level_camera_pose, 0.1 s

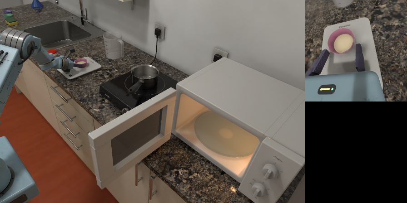R -390 701 1177, 63 45 63, 71 0 -71, 72. Base. Camera 751, 3 63 78, 100 -5 0
R403675544563545563571500429072 B500500500

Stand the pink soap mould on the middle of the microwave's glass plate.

R405677546563545563571500429072
